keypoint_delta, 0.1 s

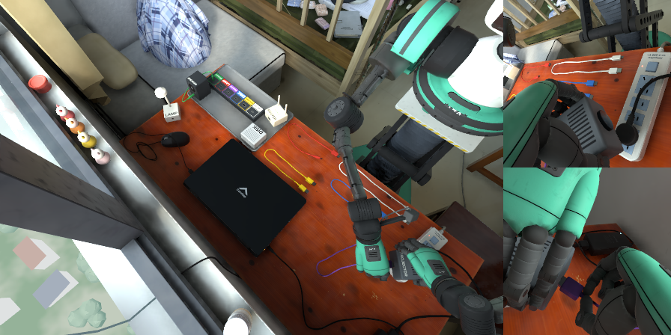R 334 782 41, 33 94 -6, 1 -7 -100, 0, tips 17 36 106, 19 52 109, 6 44 69, -10 40 61, -21 39 55. L 421 758 38, -2 100 -1, -4 -1 -100, 69, tips 16 -6 124, 22 -90 126, 5 -90 125, -12 -90 122, -27 -92 108. Base. Camera 878, -3 91 41, 100 3 0

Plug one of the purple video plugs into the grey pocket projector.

R501499500501501504501501495t500503499i501496497m500500498r500501499l500501499 L500499500500500515499499485t502439479i499536495m500518497r501509499l501502501 B500500500
